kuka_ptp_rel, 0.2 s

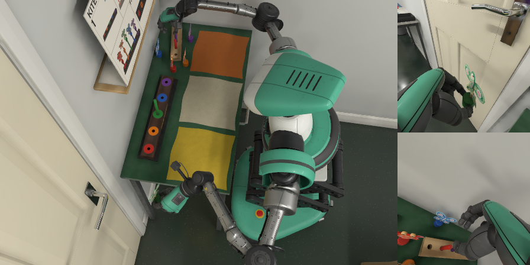R joints 78 73 -45 94 65 -77 25, 599 -446 934, 0 -5 -100, 98 -18 1, 31, tips 15 24 124, 24 70 125, 7 70 125, -10 40 66, -21 39 60. L joints 92 84 -83 139 33 -84 141, 516 304 883, 58 -22 -78, -37 -93 -1, 11, tips 15 -29 124, 15 -64 125, 6 -45 62, -10 -43 56, -22 -42 51. Torso joints 147. Base. Camera 278 706 2293, 8 -44 -89, -99 -14 -2

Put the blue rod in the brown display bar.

R: PTP_REL {A1 2.73, A2 1.66, A3 -3.08, A4 -3.90, A5 1.66, A6 1.73, A7 -2.87}
L: PTP_REL {A1 0.16, A2 0.07, A3 0.15, A4 0.11, A5 0.19, A6 -0.11, A7 -0.10}
L: GRIP(0.0)
SET_torso({t1 -0.9})
